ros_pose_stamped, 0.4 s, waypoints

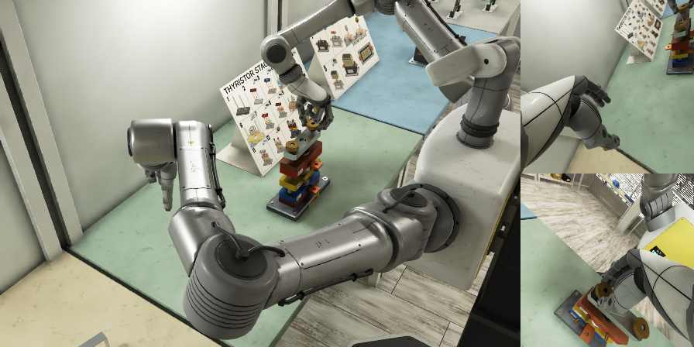R 493 -153 226, 0 -1 -100, -97 -24 0, 26, tips 15 28 134, 25 71 135, 9 70 136, -11 46 60. L 565 340 284, 0 0 -100, -76 65 0, 69, tips 12 -8 134, 26 -93 136, 7 -93 135, -11 -44 71. Base. Camera -80 903 987, 46 -64 -62, -81 -58 0
right_pose: {position: {x: 0.4932, y: -0.1529, z: 0.2260}, orientation: {x: 0.788, y: -0.616, z: 0.006, w: 0.004}}
right_gripper: {position: 0.0264}
right_thumb: {thumb_x: 0.0148, thumb_y: 0.0278, thumb_z: 0.1339}
right_index: {index_x: 0.0251, index_y: 0.0707, index_z: 0.1352}
right_middle: {middle_x: 0.0086, middle_y: 0.0702, middle_z: 0.1357}
right_ring: {ring_x: -0.0107, ring_y: 0.0465, ring_z: 0.0604}
left_pose: {position: {x: 0.5650, y: 0.3400, z: 0.2844}, orientation: {x: 0.421, y: -0.907, z: 0.000, w: 0.002}}
left_gripper: {position: 0.0692}
left_thumb: {thumb_x: 0.0116, thumb_y: -0.0079, thumb_z: 0.1335}
left_index: {index_x: 0.0259, index_y: -0.0932, index_z: 0.1357}
left_middle: {middle_x: 0.0072, middle_y: -0.0935, middle_z: 0.1352}
left_ring: {ring_x: -0.0108, ring_y: -0.0437, ring_z: 0.0710}
base: {forward: 0.0000, left: 0.0000, turn_left: 0.000}

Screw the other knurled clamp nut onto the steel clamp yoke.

right_pose: {position: {x: 0.4946, y: -0.1540, z: 0.2244}, orientation: {x: 0.444, y: -0.896, z: 0.004, w: 0.001}}
right_gripper: {position: 0.0114}
right_thumb: {thumb_x: 0.0179, thumb_y: 0.0720, thumb_z: 0.1139}
right_index: {index_x: 0.0218, index_y: 0.0450, index_z: 0.1244}
right_middle: {middle_x: 0.0061, middle_y: 0.0498, middle_z: 0.1264}
right_ring: {ring_x: -0.0107, ring_y: 0.0466, ring_z: 0.0604}
left_pose: {position: {x: 0.5652, y: 0.3397, z: 0.2847}, orientation: {x: 0.421, y: -0.907, z: 0.000, w: 0.002}}
left_thumb: {thumb_x: 0.0117, thumb_y: -0.0078, thumb_z: 0.1335}
left_index: {index_x: 0.0258, index_y: -0.0933, index_z: 0.1357}
left_middle: {middle_x: 0.0072, middle_y: -0.0936, middle_z: 0.1353}
left_ring: {ring_x: -0.0108, ring_y: -0.0437, ring_z: 0.0711}
base: {forward: -0.0001, left: -0.0001, turn_left: 0.000}
